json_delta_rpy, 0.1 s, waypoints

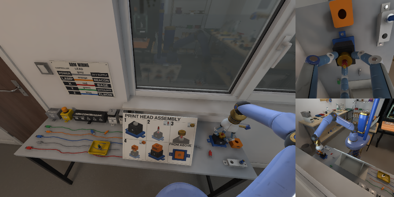R 577 -151 87, 0 1 -100, -90 44 0, 40, tips 0 -28 146, 24 14 145, -25 14 145. Base. Camera 21 178 765, 72 24 -65, 32 -95 0

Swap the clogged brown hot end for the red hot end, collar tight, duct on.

{"arm": {"position": {"x": 0.0, "y": 0.4, "z": 0.0}, "rotation": {"roll": 0.0, "pitch": 0.0, "yaw": 23.5}, "grip": 0.26, "thumb": {"thumb_x": 0.0, "thumb_y": 3.9, "thumb_z": 1.2}, "index": {"index_x": -2.2, "index_y": -0.9, "index_z": 1.2}, "middle": {"middle_x": 1.9, "middle_y": -1.0, "middle_z": 1.2}}, "base": {"forward": 0.1, "left": 0.6, "turn_left": 0.0}}
